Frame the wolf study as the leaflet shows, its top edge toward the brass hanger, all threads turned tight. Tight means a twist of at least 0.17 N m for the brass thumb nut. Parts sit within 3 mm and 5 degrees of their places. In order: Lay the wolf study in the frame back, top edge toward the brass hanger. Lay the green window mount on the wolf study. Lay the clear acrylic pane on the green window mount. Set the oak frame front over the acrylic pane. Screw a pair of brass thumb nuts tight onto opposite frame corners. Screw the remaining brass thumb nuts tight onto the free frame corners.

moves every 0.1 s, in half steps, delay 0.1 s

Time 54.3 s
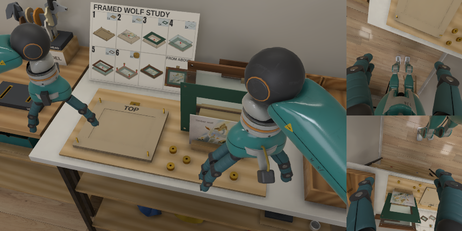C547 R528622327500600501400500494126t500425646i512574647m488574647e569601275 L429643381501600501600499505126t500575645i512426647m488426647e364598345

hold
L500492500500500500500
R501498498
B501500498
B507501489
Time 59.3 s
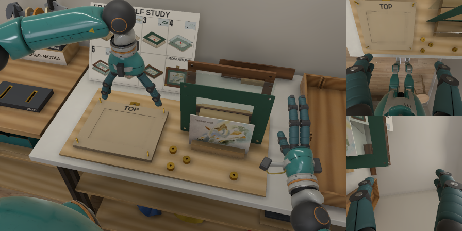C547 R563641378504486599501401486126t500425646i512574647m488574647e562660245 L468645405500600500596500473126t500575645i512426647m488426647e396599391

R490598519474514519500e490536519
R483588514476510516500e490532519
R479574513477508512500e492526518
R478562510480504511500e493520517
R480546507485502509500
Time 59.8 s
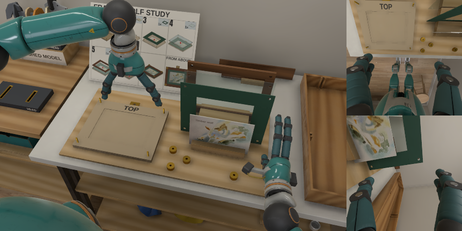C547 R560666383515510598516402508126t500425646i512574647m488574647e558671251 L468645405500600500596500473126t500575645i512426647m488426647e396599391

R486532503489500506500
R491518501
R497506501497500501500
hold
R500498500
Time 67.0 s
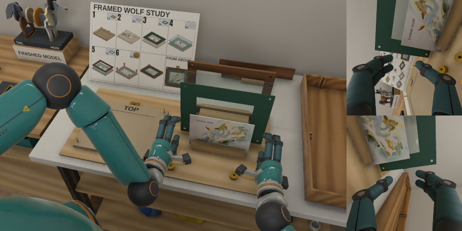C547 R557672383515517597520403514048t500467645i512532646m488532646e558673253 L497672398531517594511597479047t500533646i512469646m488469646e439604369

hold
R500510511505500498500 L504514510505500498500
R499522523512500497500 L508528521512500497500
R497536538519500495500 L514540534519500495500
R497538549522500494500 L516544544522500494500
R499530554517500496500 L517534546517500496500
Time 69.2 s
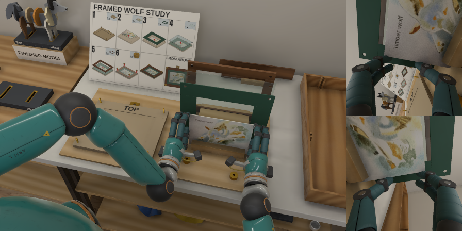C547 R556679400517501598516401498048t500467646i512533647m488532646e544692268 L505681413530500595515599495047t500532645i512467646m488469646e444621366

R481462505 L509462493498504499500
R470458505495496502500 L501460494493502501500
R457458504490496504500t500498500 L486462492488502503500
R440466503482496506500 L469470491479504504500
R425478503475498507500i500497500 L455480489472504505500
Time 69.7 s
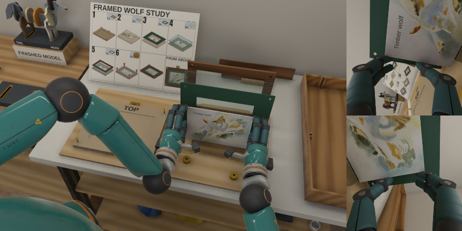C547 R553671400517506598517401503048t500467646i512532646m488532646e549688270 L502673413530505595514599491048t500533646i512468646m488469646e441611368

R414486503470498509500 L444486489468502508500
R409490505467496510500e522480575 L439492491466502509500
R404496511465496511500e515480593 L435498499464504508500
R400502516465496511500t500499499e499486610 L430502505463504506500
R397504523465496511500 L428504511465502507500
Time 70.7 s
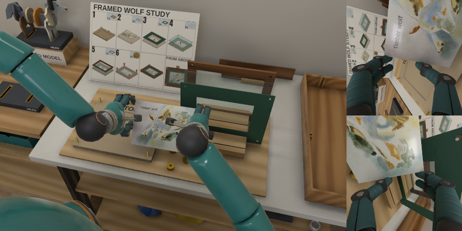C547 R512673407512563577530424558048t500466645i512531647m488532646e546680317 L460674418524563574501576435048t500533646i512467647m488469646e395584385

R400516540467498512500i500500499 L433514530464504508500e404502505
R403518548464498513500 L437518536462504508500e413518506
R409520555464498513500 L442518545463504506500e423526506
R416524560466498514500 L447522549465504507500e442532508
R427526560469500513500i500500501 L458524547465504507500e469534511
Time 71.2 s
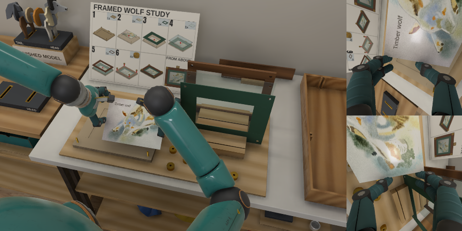C547 R490679417506585552535450579048t500467646i512531646m488532646e527672341 L439680428518585549496551414048t500533646i512467647m488469646e370586386

R437534551471500512500 L469532541467502506500i500504500
R452532542476500510500t500501500 L484528532472502503500
R464530533481500509500 L497528523478504501500t500504500
R476526520488500508500 L509524510485504500500
R483516510495500507500 L514518502491502501500
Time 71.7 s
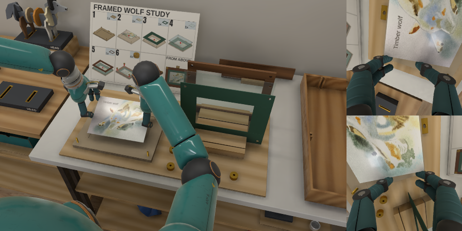C547 R479688429500596527537474589047t500467646i512532647m488532646e511663353 L427688440513596525494526404047t500533646i512467647m488469646e365596390

R487506505t500499500
R488500503500500504500i500500499 L518500493
R486498503 L518498493499504497500
Li500504499
hold
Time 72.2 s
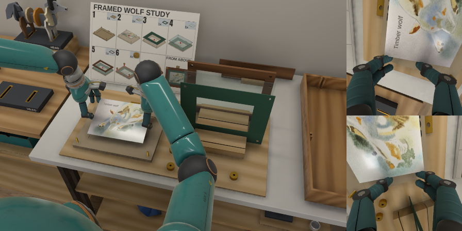C547 R478690430499597524537478590048t500467646i512532646m488532646e510662354 L427691441512597521493522403048t500533645i512468647m488469646e367599391

hold
R487500501502502501500 L516504494498504495500i500503499
R489506500500504500500i500500501 L517512496
R491510501498504499500 L515518496496506494500t500503501
R494512499498504499500 L515520496496506494500
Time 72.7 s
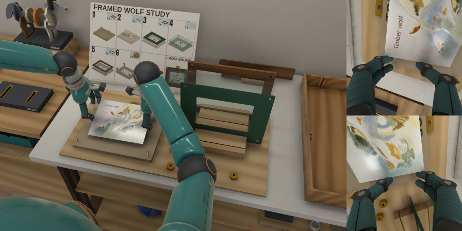C547 R479691430500597523538478590048t500467646i512532647m488532646e510663354 L427693441514597520493521403048t500534645i512469646m488469646e366600391

R491512501500504500500 L512516497498506495500
R491510501500502500500 L510512496t500502500
R488506502 L509506495i500502500
R488504502 L507502494
R488504502502502505500 L507500494500502500500t500501500
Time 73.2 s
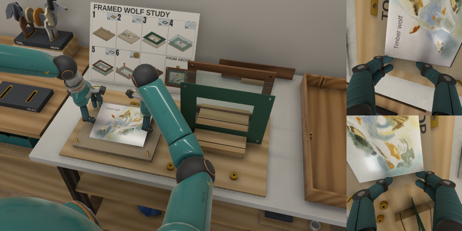C547 R479694429503598522539479590048t500466646i512532647m488532646e509663354 L427697442516597519491520402048t500534646i512468646m488469646e366604392

R491504501 L509500493
R492504499502500505500 L512498492499502502500
R492504499502500505500i500501499 L513498490501502503500
R492502499t500501500 L511498489i500502500
R492500499 L511498489
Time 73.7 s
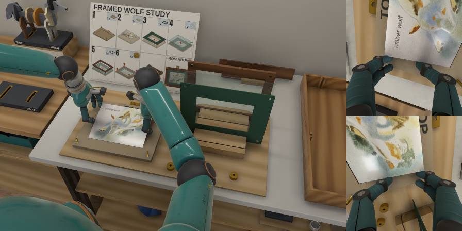C547 R478696429500597523539479589048t500467645i512532647m488532646e510665353 L427697441514597519491521403048t500533645i512468646m488469646e367603392

hold
Li500503500
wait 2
R493498501499498502500t500499500 L509498493498506499500
R494498499499494502500i500499501 L509498495497510501500
R496500500497492501500 L508500497497510503500i500504500
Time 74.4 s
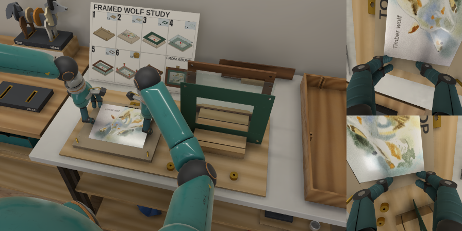C547 R478695429500598522538480590048t500467645i512533646m488532646e510665353 L427697441514597519489520403048t500533645i512467647m488469646e366603392

R497502501490492502500 L507500499492512503500
R498502504481494505500 L506502501481510505500t500499500
R498504506473496508500 L506504501471504507500i500504499
R498504504475498507500 L506502501473502506500
R502500501482498506500 L503500499481502503500
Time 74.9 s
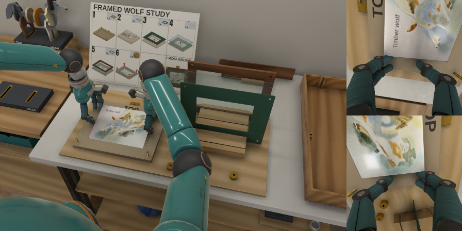C547 R479696429496600507535495594048t500467645i512533647m488532646e507659356 L427697441510599503484505401048t500534646i512468647m488469646e370608394

R503496497i500499499 L499496497
R508492497t500496500i500503499m500504500 L494492498496502500500t500504500i500498499m500495500
R514476493499502497500t500494500i500506499m500506500 L486476496500500504500t500505500i500495500m500493500
R516460487498504495500i500506500 L479460498503496508500t500505500i500493500e491460490
R516452483499504493500 L475452493504492510500m500497500
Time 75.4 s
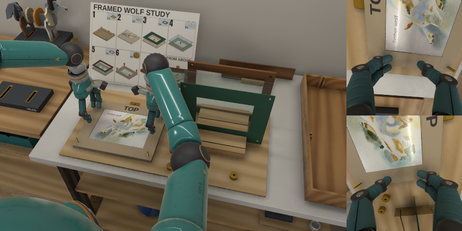C547 R481693428495600501535501594056t500463645i512536646m488536646e506655358 L425694441507600498484499401055t500537646i512466646m488464646e372609394

R515456480499504493500e522484500 L476458490503490512500i500497500
R510474487498502495500e519486502 L485476494502492510500
hold
hold
hold
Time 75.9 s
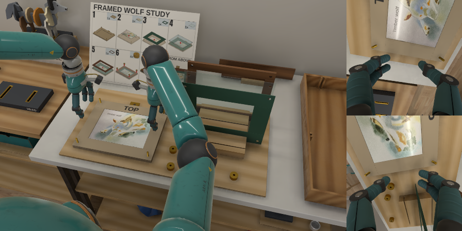C547 R484686425500600500537500593060t500461645i512538646m488537646e510652358 L421687440500600500490500401059t500539646i512463646m488462646e370601392

L500498500
hold
R502498496503500499500t500492500i500508500m500509500 L499498497503502499500t500508500i500491500m500492500
R502496490507500499500t500483500i500517500m500517500 L496496490505502498500t500517500i500483500m500483500
R501494477514498497500t500479500i500523500m500524500e538524482 L490492478512502497500t500524500i500476500m500476500
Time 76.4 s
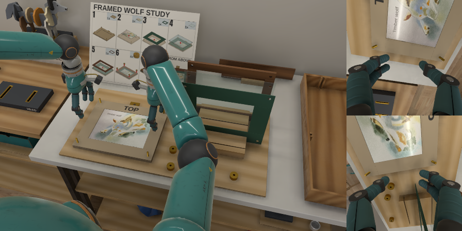C547 R484685424500600502537498593068t500457646i512542647m488542647e510652358 L421687439501600501489502401067t500543646i512458646m488458647e370601392

R503490462520496498500t500480500i500522500m500522500e560530471 L486488466520504493500t500522500i500479500m500478500
R504486450528496497500t500487500m500515499e573530462 L483482454526504489500i500485500m500485500
R506484440532494496500t500489500e582524455 L480480446531506489500t500507500
R513480438535494495500i500503500m500503500e591510450 L487478444533506488500t500503500e434468461
R526482444535494493500t500498499e594494447 L505480448533506488500e445490472
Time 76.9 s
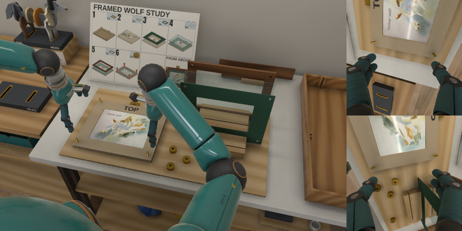C547 R485682412503597526532475591119t500431646i512567647m488567646e526660350 L416682429508597524486525404119t500569646i512433647m488432647e356590385

R546482454538494492500t500501500e599478440 L527480457535504489500e475498487
R565484465535496493500e596482428 L550482469537502490500
R583484473535498493500 L567484476537500490500
R592482478536500492500 L578484481537500490500
R596484480536500492500 L582484485537500490500
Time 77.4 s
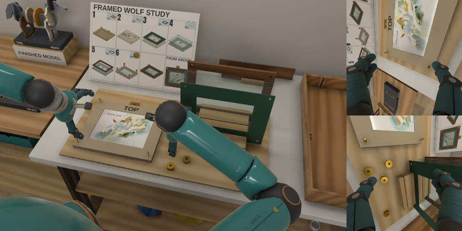C547 R502677402508582557527443578120t500431646i512568647m488568647e552657331 L428677420518582554488556418120t500570646i512432647m488432647e353589383

R597484481536500492500e562504385 L584484486537500490500
R599486481537500490500 L584484486539500490500
R599488481537500490500 L584488486539500490500e608522522
R598492485537500490500 L586492487537500490500e623522511
R596498489537500490500 L586498491537500490500e625528503
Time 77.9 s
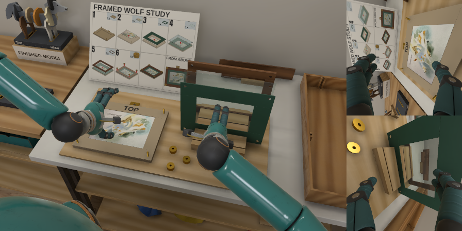C547 R528672398514557581521418554120t500431646i512568647m488568647e569656300 L451673417524557579494582443120t500570646i512432647m488432647e377594391

R595508492537500490500 L587508496536500492500
R595510497539500490500 L587510500538500492500
R594522499537500490500 L589520501536500492500e619556477
R594522499537500490500 L591518502537500490500e631538454
R588520498534500491500 L584516501536500492500e625530440
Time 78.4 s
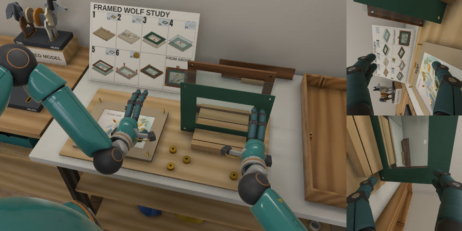C547 R554674398518524595513403522120t500431646i512568647m488568647e570659273 L475675417527525593502597474120t500570646i512432647m488432647e410606389

R576520500532500492500 L574516501531502494500e600536443
R558514501525500493500 L558512501524502495500e572534453
R539512501517500496500 L539508501515500496500e547526466
R522506500510500498500 L522506500508500497500e526514479
hold
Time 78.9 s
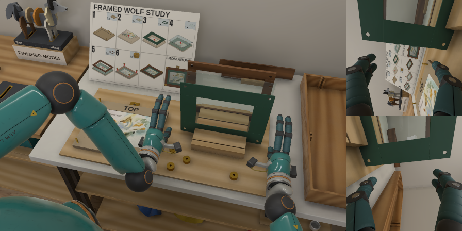C547 R570677398518501598508400500120t500431646i512568647m488568647e558677265 L491677417528501596507600497120t500570646i512432647m488432647e434615376

hold
hold
L500500500
R499500508 L504500506
R500498520 L507502518
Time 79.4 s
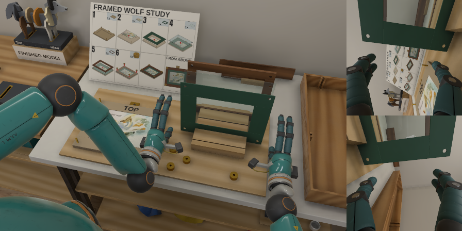C547 R571677398518500598507400499120t500431646i512568647m488568647e557679265 L491677417529500596507600498120t500570646i512432647m488432647e436615374

R500496535 L512504533
R500496546 L516506544
R496496544 L520506539
R489498530 L521504522
R485498515 L520500504
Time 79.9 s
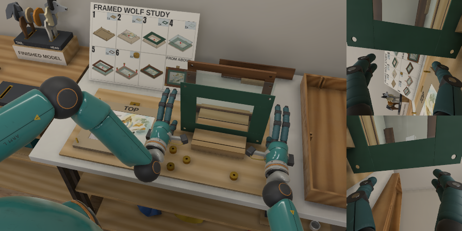C547 R570676408518500598507400499120t500431646i512568647m488568647e558679274 L496678426528500596508600498120t500570646i512432647m488432647e435618375

R482500507 L519500495
R483500504 L517500496
R483500504 L515500496
R481500503i500499500 L516500494t500499500
Ri500498500 Lt500499499
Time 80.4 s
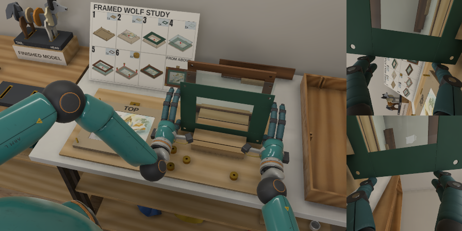C547 R568676409520500598508400499120t500431646i512569647m488568647e557680276 L498678427527500596508600497120t500569646i512431647m488432647e437620374

Rt500499499 Li500501500
R483498504
Ri500497500
R483494504 L514494493t500501500
R483488504 L514488493i500502501
R481478503 L514476493i500502501
R480468502i500498501 L512466492i500502501
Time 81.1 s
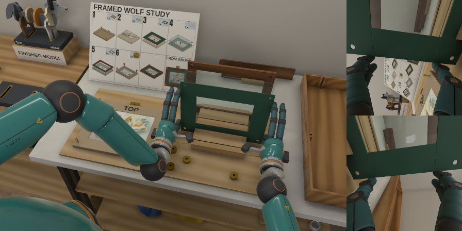C547 R568675409520501598508400499120t500431645i512568646m488568647e558679276 L498678427527500596508600497120t500569645i512431646m488432647e437619374

R473460502496496498500 L502460490497502503500
R461458501491496501500 L489460489490502502500
R443464495483496504500e544430510 L472466484482504506500i500502500
R426476490476496505500e545420517 L455478479475504507500
R413484489471496507500e538424529 L441486475468504508500
